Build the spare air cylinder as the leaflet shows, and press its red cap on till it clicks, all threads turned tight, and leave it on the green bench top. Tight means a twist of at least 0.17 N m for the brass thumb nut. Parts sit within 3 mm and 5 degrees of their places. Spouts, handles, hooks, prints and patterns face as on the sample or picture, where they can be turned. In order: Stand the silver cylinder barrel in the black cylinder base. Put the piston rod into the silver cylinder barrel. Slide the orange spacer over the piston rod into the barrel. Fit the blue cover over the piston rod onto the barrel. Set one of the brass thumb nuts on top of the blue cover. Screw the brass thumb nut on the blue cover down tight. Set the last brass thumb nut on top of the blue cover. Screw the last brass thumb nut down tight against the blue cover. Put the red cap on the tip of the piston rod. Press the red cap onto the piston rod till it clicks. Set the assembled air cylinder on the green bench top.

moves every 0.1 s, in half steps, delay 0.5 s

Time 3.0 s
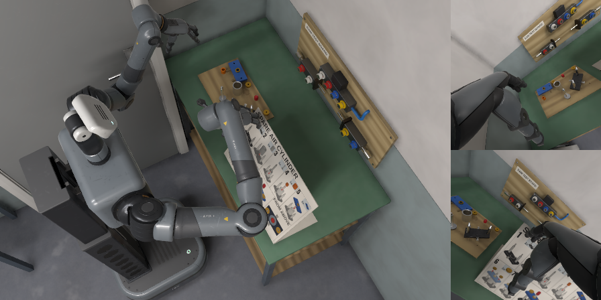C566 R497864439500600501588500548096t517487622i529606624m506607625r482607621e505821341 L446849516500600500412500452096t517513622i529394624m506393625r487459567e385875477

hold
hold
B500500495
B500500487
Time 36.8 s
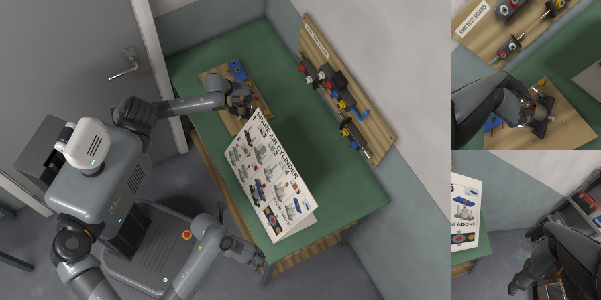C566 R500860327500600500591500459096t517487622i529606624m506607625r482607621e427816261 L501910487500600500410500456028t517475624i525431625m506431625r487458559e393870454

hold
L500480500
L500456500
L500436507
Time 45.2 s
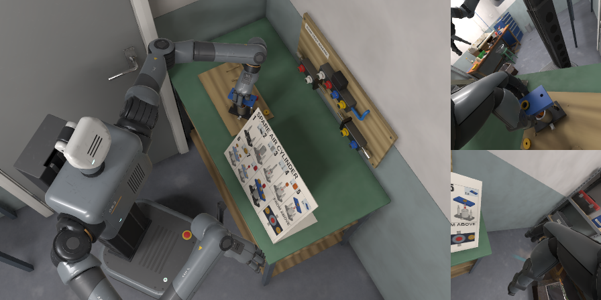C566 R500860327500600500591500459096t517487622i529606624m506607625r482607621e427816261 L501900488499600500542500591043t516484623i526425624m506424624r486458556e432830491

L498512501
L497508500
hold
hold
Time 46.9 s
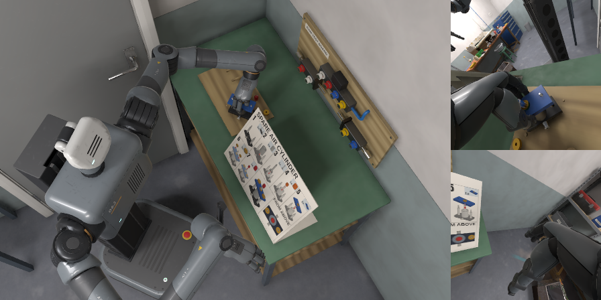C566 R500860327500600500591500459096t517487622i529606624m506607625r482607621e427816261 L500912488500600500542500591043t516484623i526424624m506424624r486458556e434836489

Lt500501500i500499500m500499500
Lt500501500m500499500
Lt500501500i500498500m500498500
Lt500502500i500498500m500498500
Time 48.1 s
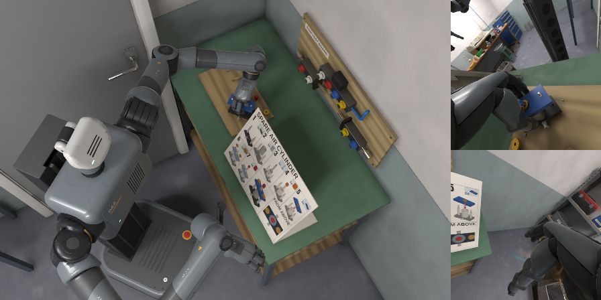C566 R500860327500600500591500459096t517487622i529606624m506607625r482607621e427816261 L500912488500600500542500591059t516491624i527416625m506416625r487459559e434836489

L500478500e497480507
L506458498500498500500t501497500i500503500m500503500e493476507
L529452496500482500500t501491500i499509500m500508500e505484504
L560458494500464500500t500499500i500501500m500501500
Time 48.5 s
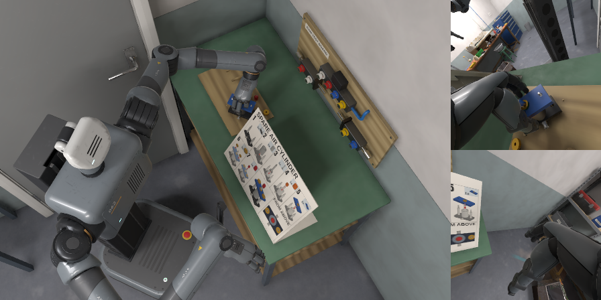C566 R500860327500600500591500459096t517487622i529606624m506607625r482607621e427816261 L500912488500600500542500591062t516493624i527414624m506414625r487460566e434836489

L590474492499448498500t500490499i500505500m500505499r500500499
L603494493499440498500t500499500i500502500m500502500r500500501
L587522494498448501500t500496500i500505500m500505500
L561546496500462500500t500497500i500505500m500504500r500500501
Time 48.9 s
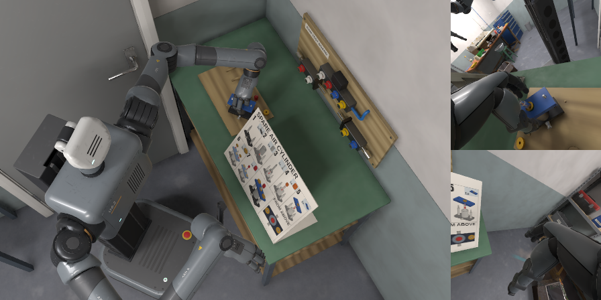C566 R500860327500600500591500459096t517487622i529606624m506607625r482607621e427816261 L501907488500600500540500592059t517491624i527416624m506415625r487460566e433833490

L530566498502480499500t500495500i500502500m500502500
L507576500t501481497i499509499m500508498r500500497
L497572500t500501500i500501500m500501500r500500499
L497556500t501490498i500506499m500506499r500500499
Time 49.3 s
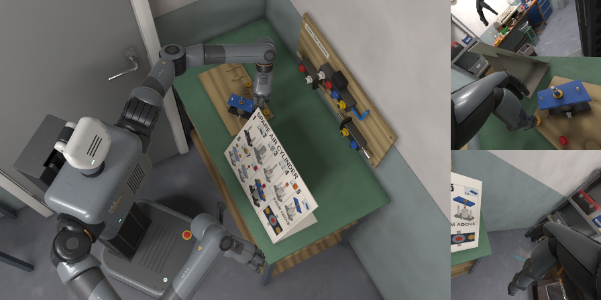C566 R500860327500600500591500459096t517487622i529606624m506607625r482607621e427816261 L520903486500600500502500600047t517484623i526421625m506421624r487460567e441835488

L500530500t499508501i500497500m500498501r500500501
Lr500500501
Li500496501
hold
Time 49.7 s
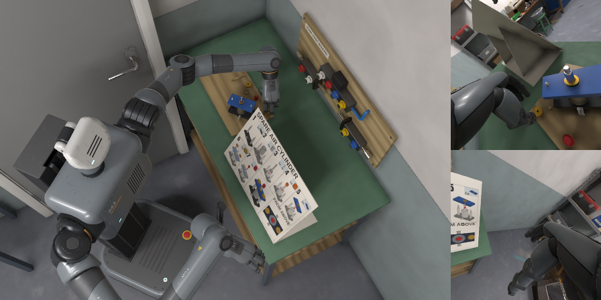C566 R500860327500600500591500459096t517487622i529606624m506607625r482607621e427816261 L526917486499600500490500599030t517474622i526428624m506427623r487460566e448842483

L498500501
hold
hold
hold
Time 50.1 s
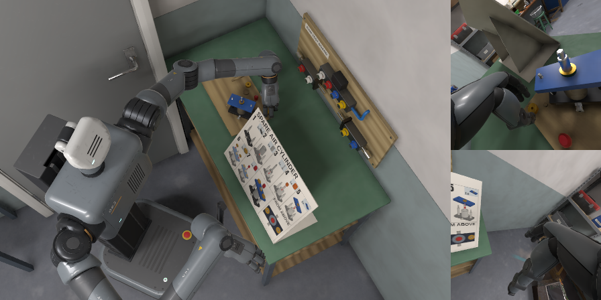C566 R500860327500600500591500459096t517487622i529606624m506607625r482607621e427816261 L526922486500600500490500600036t517479623i526426624m506426624r487460566e451845480

L500514500
L501530502
L502534499500498500500
L502526499t501497500i500503500m500502500
L500514500t501491500i499509500m500508500
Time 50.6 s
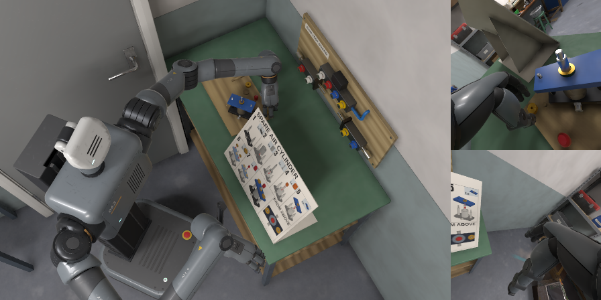C566 R500860327500600500591500459096t517487622i529606624m506607625r482607621e427816261 L526922486500600500490500600039t516481623i526425625m506426624r487460566e450845480

Lt500488500i499512500m500511500
Lt500498500i500502499m500501500
Lt500494499i500504499m500502499r500500499
Lt501490497i500506498m500504498r500500497
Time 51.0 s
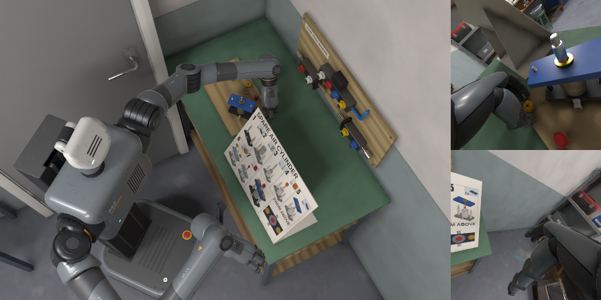C566 R500860327500600500591500459096t517487622i529606624m506607625r482607621e427816261 L526928486500600500489500599039t516481623i526425625m506426624r487460566e453847478

Lt501487497i499508499m500507498
Lt501490498r500500497
Lt501492498r500500497
Lt501491498i499507498m500505499r500500497
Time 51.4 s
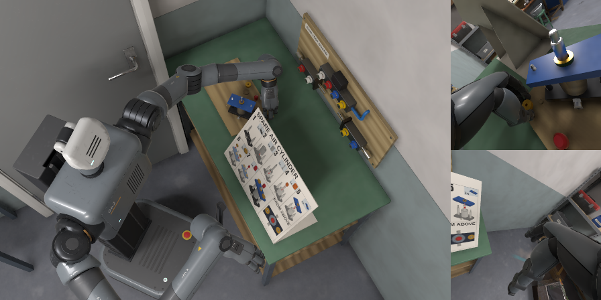C566 R500860326500600501591500459096t517487622i529606624m506607625r482607621e427816261 L526929486500600500489500599023t517472623i525432625m506433624r487460566e454848477

Lr500500497
L498502501r500500497
L498486501
L498464501e484478522
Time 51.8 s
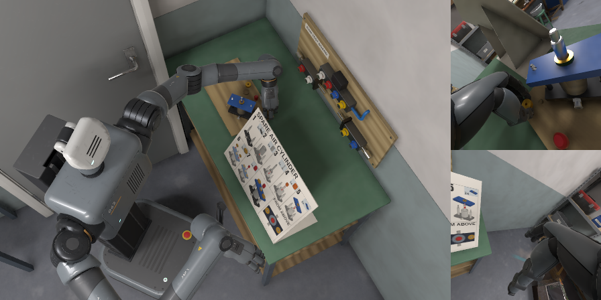C566 R500860326500600501591500459096t517487622i529606624m506607625r482607621e427816261 L526929486500600500489500599017t517468623i525434625m506435624r487460563e454848477

L500434500t501489497r500499498
L497414500500498500500
L482408496499484498500
L462414495497468500500r500498499
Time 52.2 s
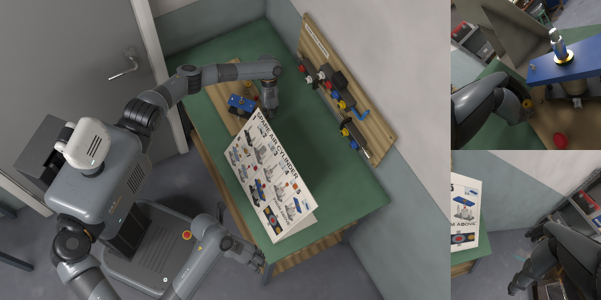C566 R500860327500600500591500459096t517487622i529606624m506607625r482607621e427816261 L526928486500600500489500599017t517469623i525435624m506435624r487460559e454848477

L441432493498452501500
L428454492498442501500
L439482494497450500500
L460504496499468498500
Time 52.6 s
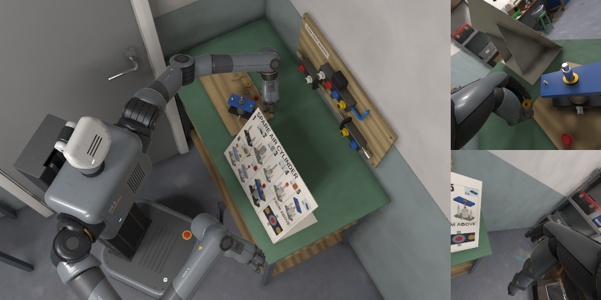C566 R500860327500600500591500459096t517487622i529606624m506607625r482607621e427816261 L526914486500600501487499599017t517468623i525435624m506435624r487459557e448841483

L483510497500484500500
L496508501
hold
hold
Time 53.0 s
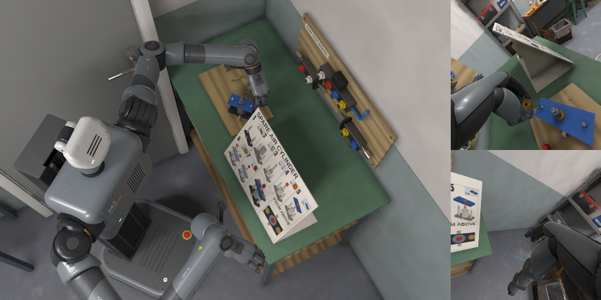C566 R500860327500600500591500459096t517487622i529606624m506607625r482607621e427816261 L513901485500600500453500588017t517468623i525435624m506435624r486457556e423833491

hold
hold
hold
hold
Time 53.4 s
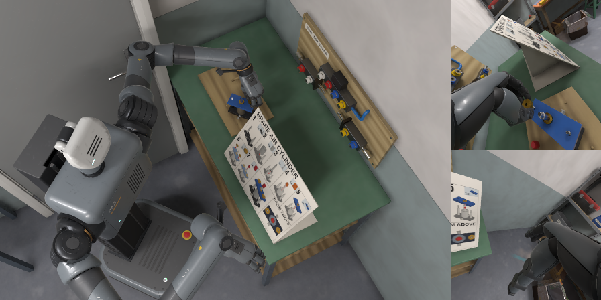C566 R501860327500600500591500459096t517487622i529606624m506607625r482607621e427816261 L509903484500600500443500582017t517468623i525435624m506435624r486457556e414832491

hold
hold
L499500498
L500502500
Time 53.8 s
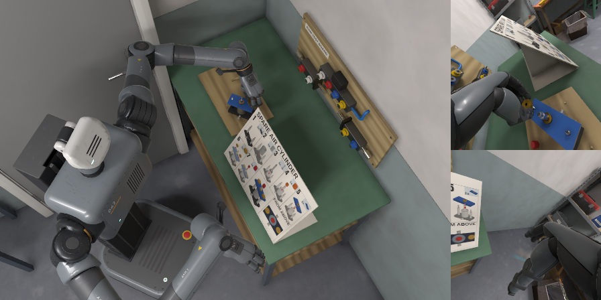C566 R500860327500600500591500459096t517487622i529606624m506607625r482607621e427816261 L509903484500600500443500582017t517468623i525435624m506435624r486457556e414832491

L500502500
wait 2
L498508501
L498514501
L498516501
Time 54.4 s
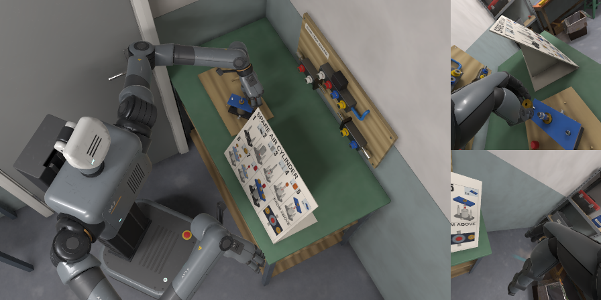C566 R500860327500600500591500459096t517487622i529606624m506607625r482607621e427816261 L509903484500600500444500583017t517468623i525435624m506435624r486457556e414832491

L500514500
L500512500
L498510501
L498510501
